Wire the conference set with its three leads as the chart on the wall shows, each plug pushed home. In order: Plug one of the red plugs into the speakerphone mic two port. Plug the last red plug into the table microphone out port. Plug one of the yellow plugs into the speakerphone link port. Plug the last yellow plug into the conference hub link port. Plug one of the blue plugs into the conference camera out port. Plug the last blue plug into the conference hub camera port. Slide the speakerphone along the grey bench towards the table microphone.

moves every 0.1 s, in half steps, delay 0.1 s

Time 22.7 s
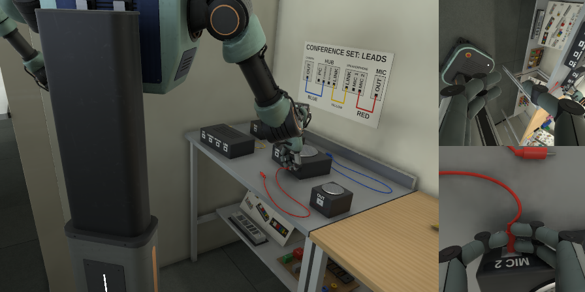C522 R571641540496600507465492593004t500488629i512507630m488509630e545569463 L377605554558581501572448545030t500524646i512477647m488477647e321490517

R510500498553500524500
R509500500509500505500
R508500503462500485500
R507502506436500473500t500515490i500487492m500488493
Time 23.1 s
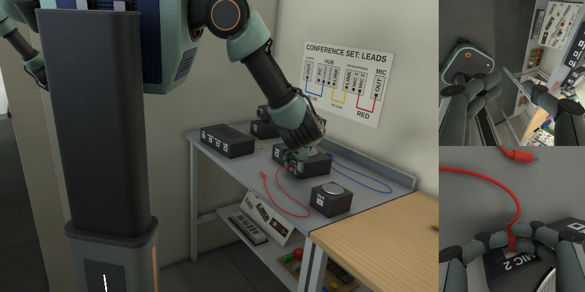C522 R571640540484593534467462587004t500488630i512507631m488510630e551566450 L377604553558581501572448545030t500524646i512477647m488477647e321490517

R507502506426502469500
R506502504431502471500
R508500503448500478500
R509502500457502485500
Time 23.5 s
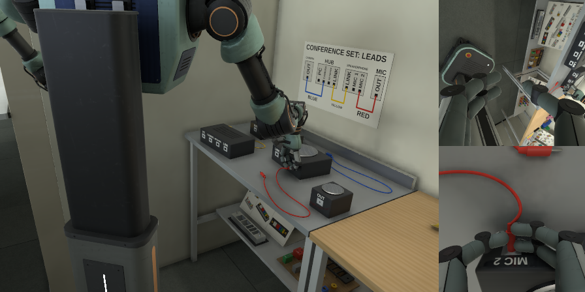C522 R572641540504599488465513593004t500488630i512507631m488509630e540568475 L376605554558581501572448545030t500524646i512477647m488477647e321490517

R509502500462502485500
R508504503465502486500
R508502503481504493500
R509500500509504505500
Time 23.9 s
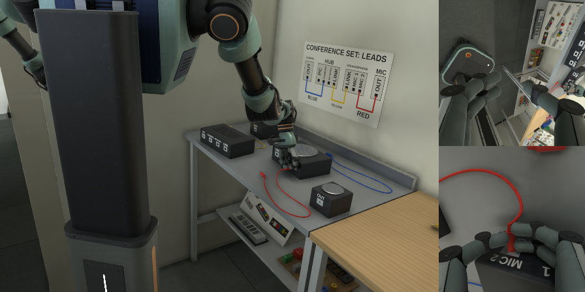C522 R572641539515591462467541585003t500488630i512507631m488509630e534562492 L377604553558581501572448545030t500524646i512477647m488477647e321490517

R510500498526502512500
R510498498532502516500
R510498498536504516500
R511500499552504522500
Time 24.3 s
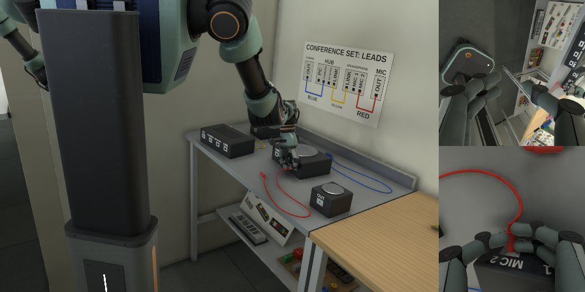C522 R572641539510596475465527590003t500488630i512507631m488509630e536567482 L377605554558581501572448545030t500524646i512477647m488477647e321490517

R511500499568502528500
R510500498573502532500
R510500498570502531500
R509500500550502521500
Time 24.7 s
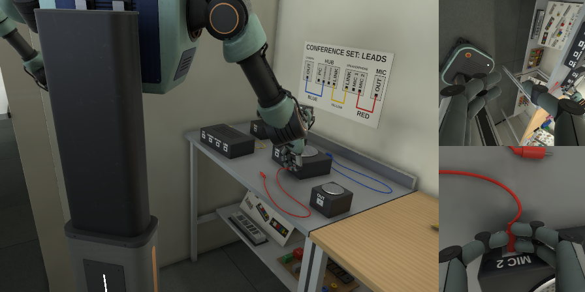C522 R572641540492598518464481591004t500488630i512507631m488510630e548568458 L377605553558581501572447545030t500524646i512477647m488477647e321490517

R508500503500502500500
R507502506459502484500 L501500502
R508502507442502476500
R509502505448502478500
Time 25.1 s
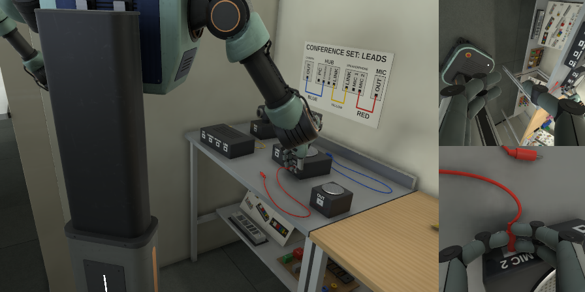C522 R572640540489597524465474590004t500488630i512507631m488510630e549567455 L377604553558581501572448545030t500524646i512477647m488477647e321489517

R510502502470502488500
hold
hold
hold
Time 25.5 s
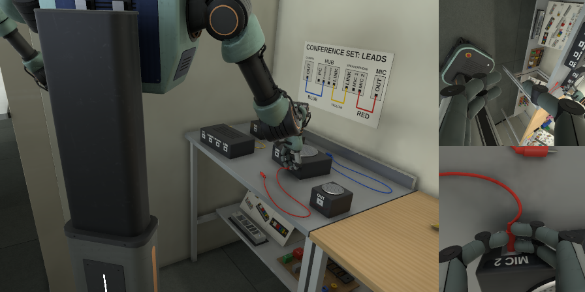C522 R572640540499600500465499594004t500488630i512507631m488510630e543569467 L377605554558581501572448545030t500524646i512477647m488477647e321489517

R504502498498500501500t500514490i500488492m500489494
R498502496t500507494i500496496m500496497
Rt500496499i500508499m500506500
Rt500490500i500514500m500511501
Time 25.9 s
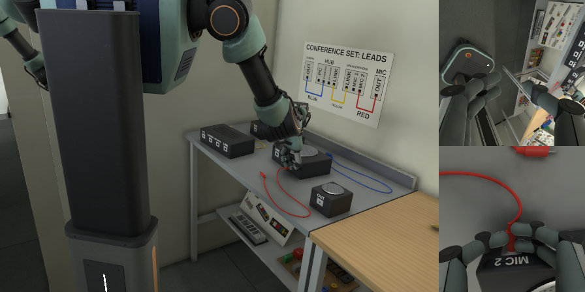C522 R572640540499600500464500593004t500488630i512507631m488510630e543569467 L377605554558581501572448545030t500524646i512477647m488477647e321490517

R498500496t500489501i500514501m500512501
Rm500511501
Rt500497500i500503500m500508500
Rm500506500
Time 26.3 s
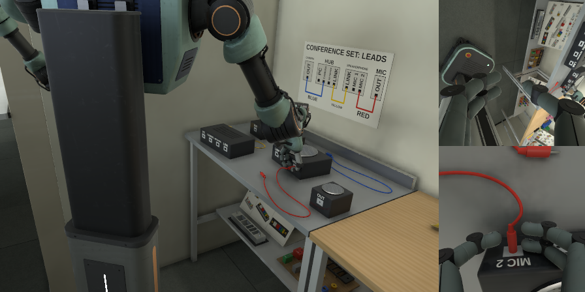C522 R572641539499600500464500593026t500478630i512521631m488520630e543569466 L377605554558581501572448545030t500524646i512477647m488477647e321490517

Rt500501500m500503500
hold
R498486496t500502500
R494464496t500505498i500497499m500497499
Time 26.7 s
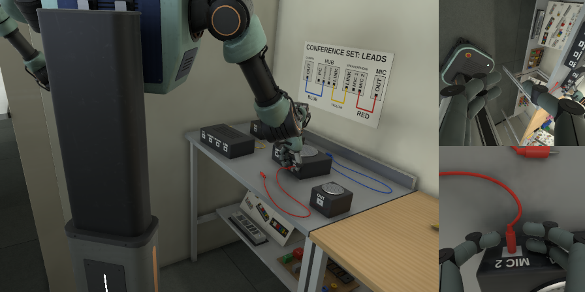C522 R571641539499600500464500593029t500478629i512521631m488525630e543569467 L377605554558581501572448545030t500524646i512477647m488477647e321490517

R482458495500482500500t500509496i500493497m500493497
R468466493500454500500t500512494i500490495m500490496
R457484494500434500500t500497502i500501501m500501501
R455500494500428500500m500501503
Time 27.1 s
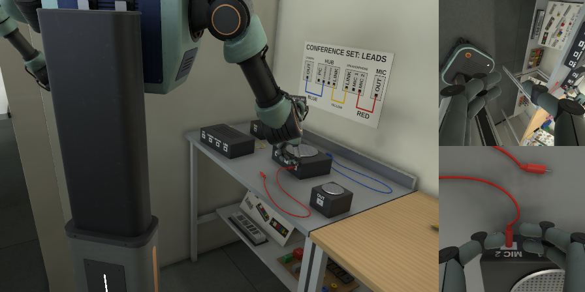C522 R568634539499600500450500587014t500486626i512515628m488519628e543570464 L377605554558581501572448545030t500524646i512477647m488477647e321490517

R455510494500426500500i500506503m500502503
R459510493500426500500
R459510493500426500500
R458508495501424502500
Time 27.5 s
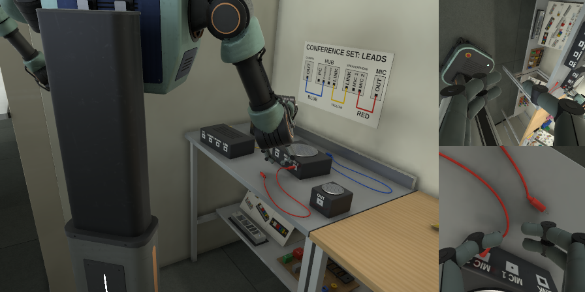C522 R558635538500600499412500548023t500480630i512519630m488521631e537573462 L377605554558581501572448545030t500524646i512477647m488477647e321490517

R460508495503426501500
R459506493502426499500
R466504494502436499500
R475502494500452500500
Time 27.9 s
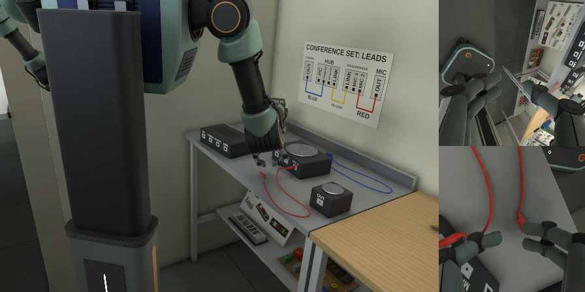C522 R549637537500600500400500494024t500479630i512520630m488520631e531576460 L377605554558581501572448545030t500524646i512477647m488477647e321490517

R487500495500472500500
R495500498
hold
hold
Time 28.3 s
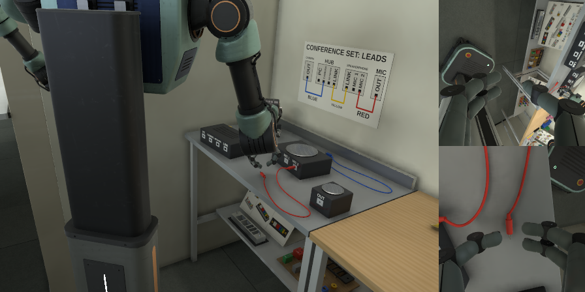C522 R545637537500600500405500470024t500479630i512520630m488520631e527577459 L377605554558581501572448545030t500524646i512477647m488477647e321490517

hold
R504514498
R504530500
R503538501500502500500
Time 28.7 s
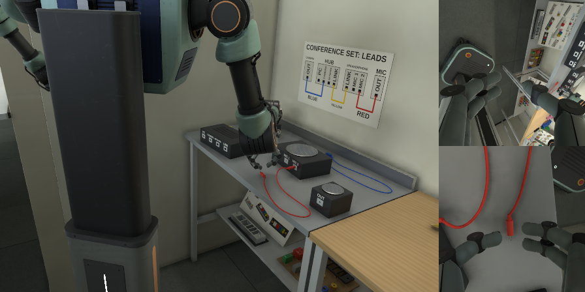C522 R546640537500600500404500471024t500479630i512520630m488520631e527577459 L377605554558581501572448545030t500524646i512477647m488477647e321490517

R503536501
R502530499
R501520497
R501516497
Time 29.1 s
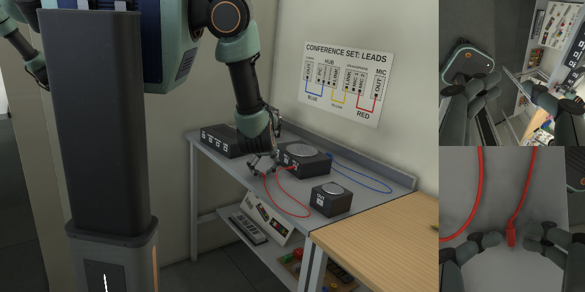C522 R546647537500600500404500471024t500479630i512520630m488520631e526577461 L377605554558581501572448545030t500524646i512477647m488477647e321490517

R501514497
R501510497
hold
R501502497
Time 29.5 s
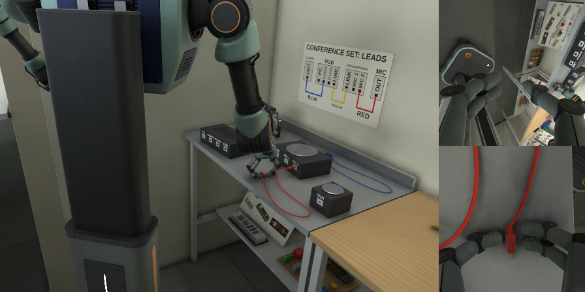C522 R546649537500600500404500471024t500479629i512520630m488520631e525577462 L377605554558581501572448545030t500524646i512477647m488477647e321490517

Rt500499500
hold
hold
Rt500505500i500495500m500495500
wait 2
Rt500503500i500496500m500496500
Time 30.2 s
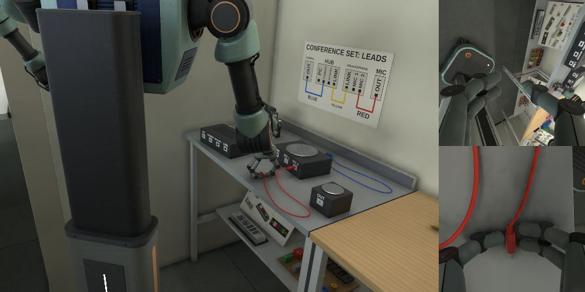C522 R546649537500600500404500471016t500483629i512516630m488516630e525577462 L377605554558581501572448545030t500524646i512477647m488477647e321490517

Ri500496501m500496501
Rt500503501i500496501m500496501
Rt500503500i500496500m500496500
Rt500504500i500495500m500495500
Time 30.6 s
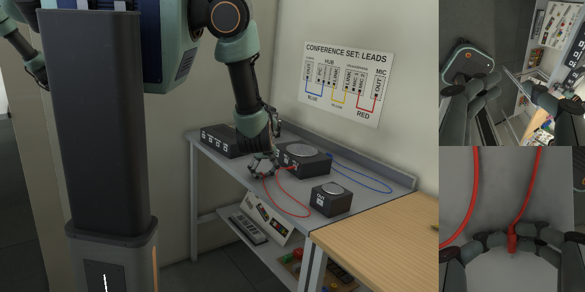C522 R546649537500600500404500471009t500486629i512512631m488512631e525577462 L377605554558581501572448545030t500524646i512477647m488477647e321490517

Rt500499500i500495500m500501500
Rt500502499i500498499m500498499
Rt500508495i500494496m500493496
Rt500514492i500490494m500488494
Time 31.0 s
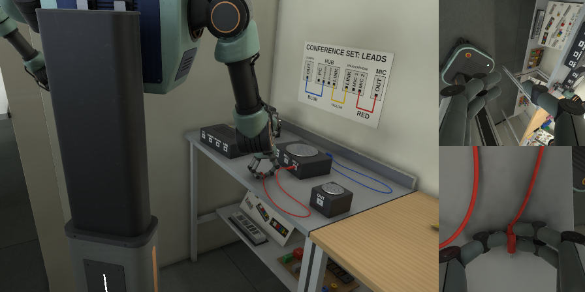C522 R546649537500600500404500471007t500486629i512509630m488511630e525577462 L377605554558581501572448545030t500524646i512477647m488477647e321490517

Rt500514491i500489494m500488494
hold
Rt500513492
hold
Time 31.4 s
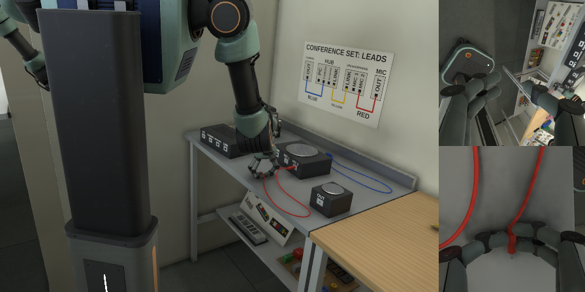C522 R546649537500600500404500471004t500488628i512508630m488510630e525577461 L377605554558581501572448545030t500524646i512477647m488477647e321490517

hold
hold
hold
hold
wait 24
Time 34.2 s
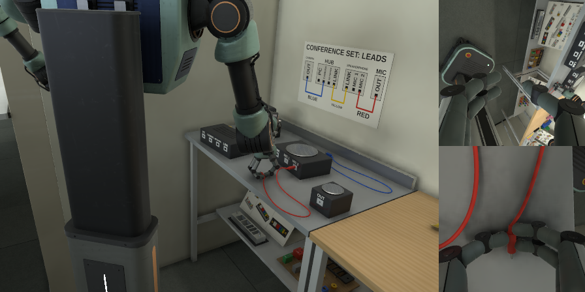C522 R546649537500600500404500471004t500488628i512508630m488510630e525577461 L377605554558581501572448545030t500524646i512477647m488477647e321490517

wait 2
R502486499
R503468496501502502500
R507444488501510502500
R512426474502518499500
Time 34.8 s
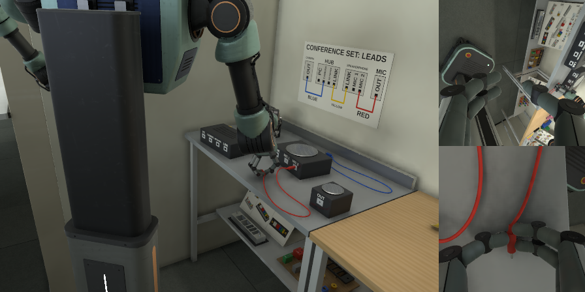C522 R546645537499600500404499473004t500488629i512508630m488510630e526577461 L377605554558581501572448545030t500524646i512477647m488477647e321490517

R513418463502526499500
R512418450501530502500
R503420441499530503500
R494422441498528501500
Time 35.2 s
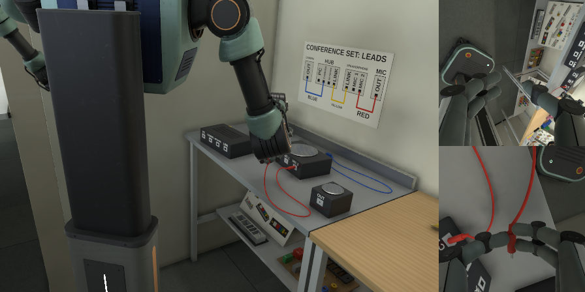C522 R549627528500600501400500492004t500488629i512508630m488510630e534575451 L377605554558581501572448545030t500524646i512477647m488477647e321490517

R489442454498520501500
R490460465498512501500
R493480481496506502500
hold
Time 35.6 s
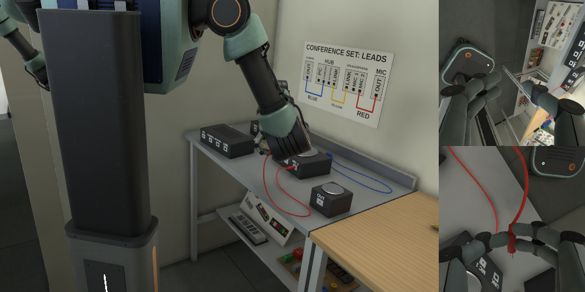C522 R547616519500600501400500505004t500488628i512508630m488510630e543570441 L377604554558581501572448545030t500524646i512477647m488477647e321490517

hold
hold
hold
hold
B497498495
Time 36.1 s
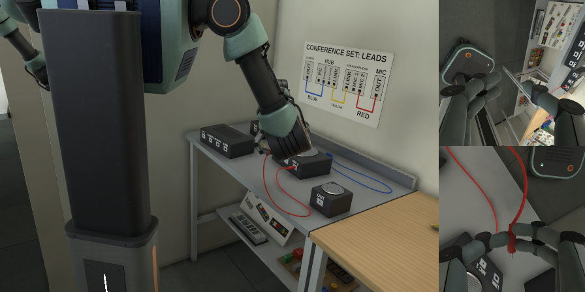C522 R546616519500600500400500506004t500488628i512508630m488510630e543570441 L377605554558581501572448545030t500524646i512477647m488477647e321490517

B490492481
B482485464
B476480453
R509500487503500501500 B476480454
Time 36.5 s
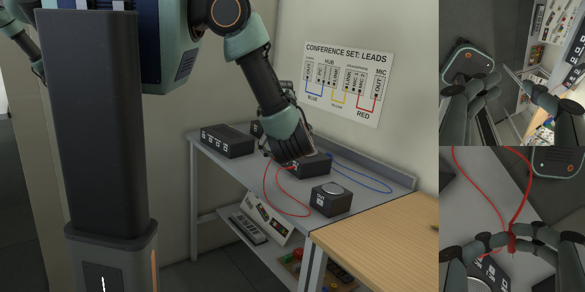C522 R552616510500600499401500511004t500488628i512508630m488510630e545570431 L385606554558581497575448541030t500524646i512477647m488477647e327490519

B481485464
B491493482
hold
hold
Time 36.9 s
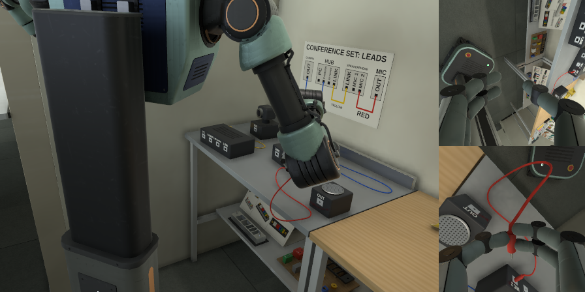C522 R565617485499600501402499522004t500488628i512508630m488510630e548570410 L404603547557582492579448532030t500524646i512477647m488477647e341489521

hold
hold
hold
hold
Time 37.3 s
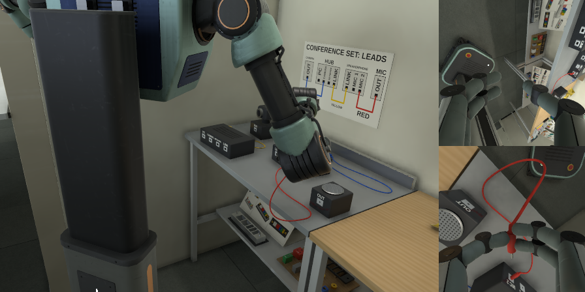C522 R562616490500600500402500521004t500488628i512508630m488510630e548570411 L401605551558581491579448533030t500524646i512477647m488477647e340490522

R502498495
hold
hold
hold
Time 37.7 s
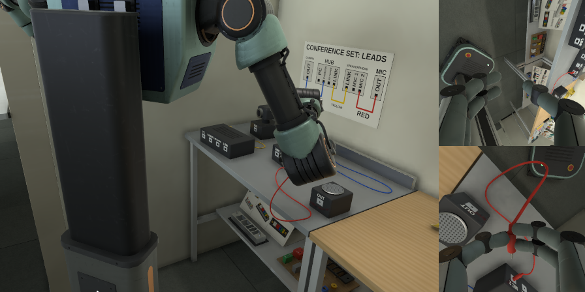C522 R564616488499600500402499521004t500488628i512508630m488510630e548570411 L402604549557581492579448533030t500524646i512477647m488477647e340490522

hold
hold
R506520484502518499500
R510542475503538496500
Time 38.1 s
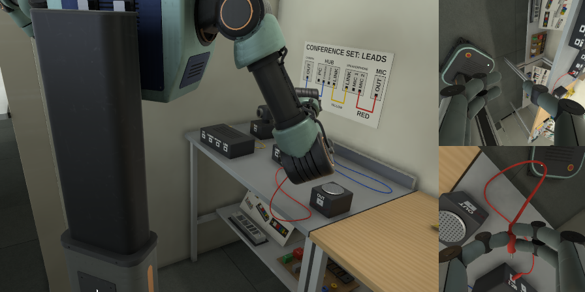C522 R563616488500600500402500521004t500488628i512508630m488510630e548570411 L401605549558581492579448533030t500524646i512477647m488477647e340490522

R514560465505556496500
R515570453506566495500
R516574444507570492500
R517568443507566492500
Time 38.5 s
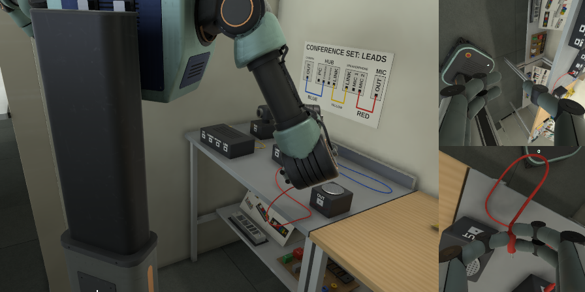C522 R566629481503600502418501557004t500488628i512508630m488510630e547568402 L402605549558581492579448533030t500524646i512477647m488477647e340490522

R513552452506552495500
R507532468505534497500
R503516483504518498500
hold
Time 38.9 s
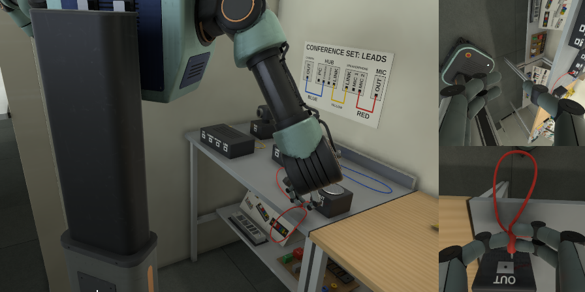C522 R569640472508600504445501584004t500488628i512508630m488510630e545565394 L402604549558581492579448533030t500524646i512477647m488477647e340490522

hold
hold
hold
R515498504500502500500
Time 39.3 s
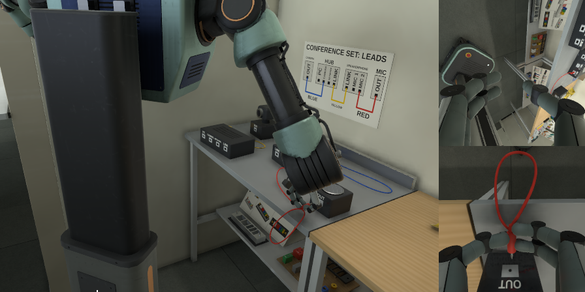C522 R569641471509599505448501585004t500488628i512508630m488510630e545565393 L402605549557581492579448533030t500524646i512477647m488477647e340490522

R529498511502502499500
R530498512502502499500
R522500509
R517498508
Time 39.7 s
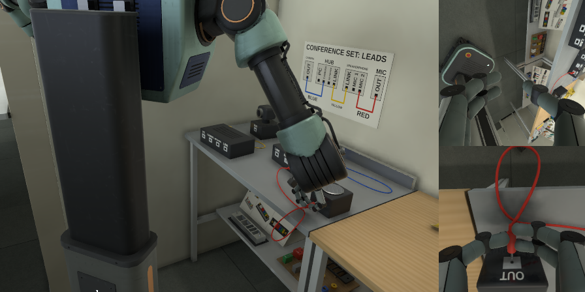C522 R574641473509599505449500586004t500488629i512508630m488510630e547565395 L402605549558581492579448533030t500524646i512477647m488477647e340490522

R511498504
R508498503
R508498503
hold
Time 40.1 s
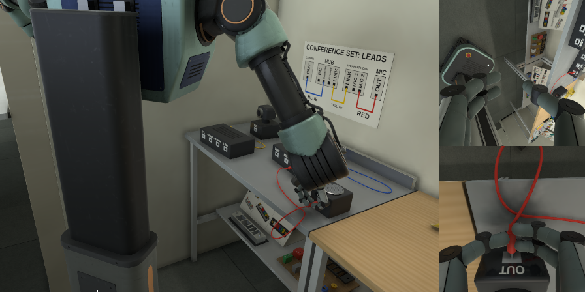C522 R576641475509599505449500586004t500488629i512508630m488510630e549565397 L402605549558581492579448533030t500524646i512477647m488477647e340490522

hold
hold
R508498503
R511498504
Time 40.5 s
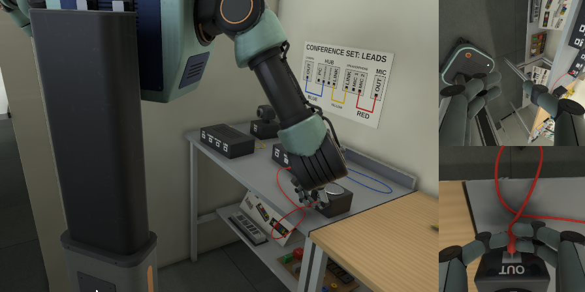C522 R576641475509599505449500586004t500488629i512508630m488510630e549565397 L401604549558581492579448533030t500524646i512477647m488477647e340489522

R513498505
R513498505504498500500
R511500504523498511500
R507500501545498525500t500514491i500489494m500487493
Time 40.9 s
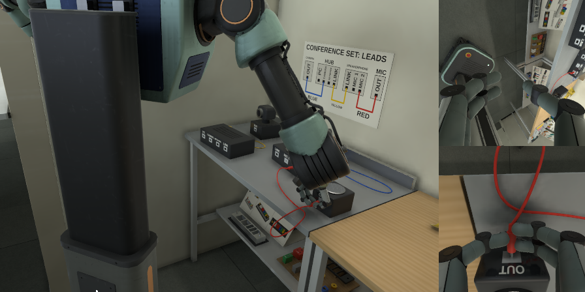C522 R578641476508599508448497586004t500488629i512508630m488510630e550565398 L401605549558581492579448533030t500524646i512477647m488477647e340489522

R505498497551500529500
R505498497549500528500
R505498497530500517500
R504496500494500496500
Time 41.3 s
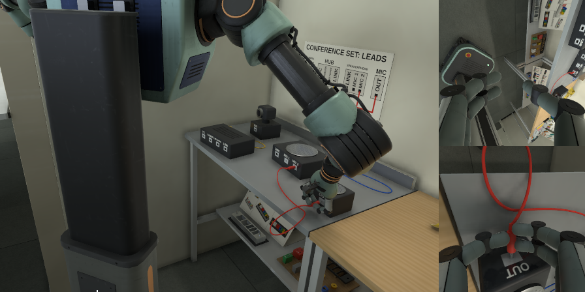C522 R578641476489591540452460578003t500489629i512508630m488510631e560551388 L402604549558581492579448533030t500524646i512477647m488477647e340490522

R501496502466500480500
R501498502457500474500
R503498501450500468500
R503496501442502466500
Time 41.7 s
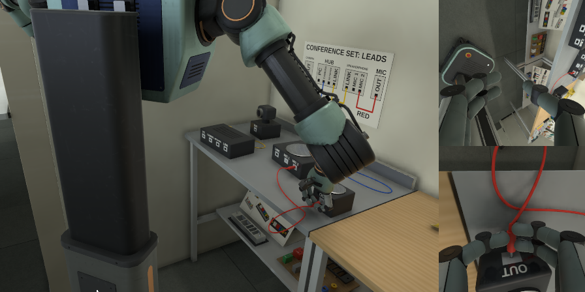C522 R579642476502598518448486584003t500489629i512508630m488510631e556557392 L402604549557581492579448533030t500524646i512477647m488477647e340489522

R503496501439502465500
R501496502439502465500
R499496503443500469500
R501496502482500491500
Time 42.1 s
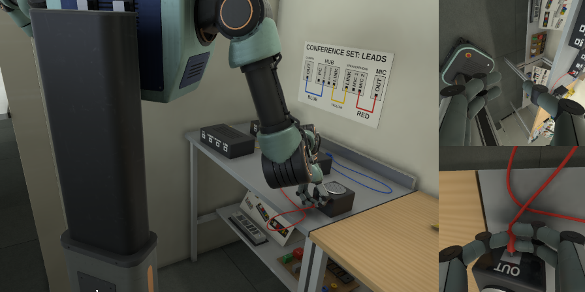C522 R579641475526593476451534580003t500488629i512508630m488509631e538575413 L401605549558581492579448533030t500524646i512477647m488477647e340490522

R502496499529500515500
R506496495555500527500
R506496493560498534500
R503498496563498535500
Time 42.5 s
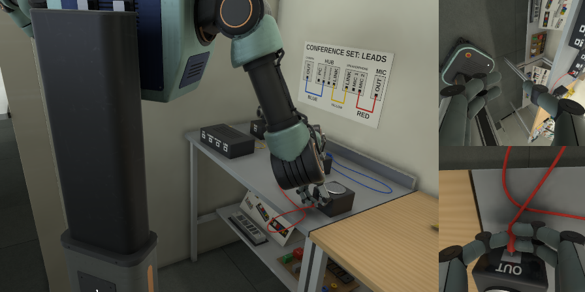C522 R579641476516599495448512585003t500488630i512508630m488510631e542572408 L401605549558581492579448533030t500524646i512477647m488477647e340490522

R499498498557500533500
R499498498549502530500
R499498498547502529500
R501496497530502517500
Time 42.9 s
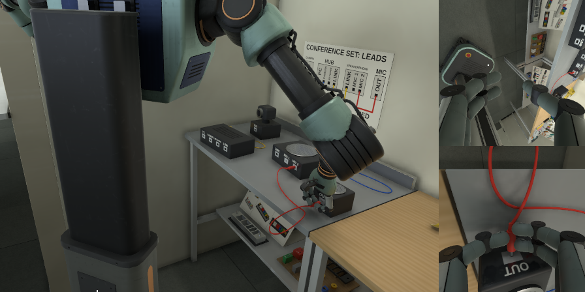C522 R579641477493594534450468581004t500488630i512508631m488509631e558554390 L402604549557581492579448533030t500524646i512477647m488477647e340489522

R501496497496500495500
R500498500467498482500
R501498502455500475500
R503498501448502469500
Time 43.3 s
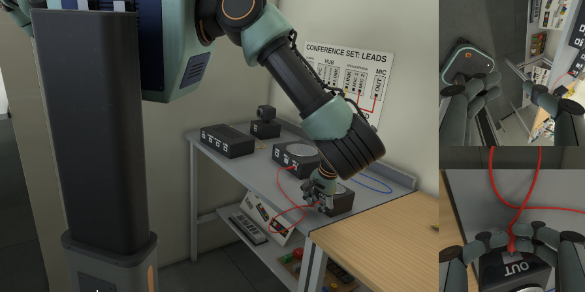C522 R579641477496596526449476582004t500488630i512508631m488510631e559554390 L402604549557581492579448533030t500524646i512477647m488477647e340490522

R503498501444502466500
R504498500439500465500
R504498500439500465500t500515490i500488493m500487492
R501498502446502470500
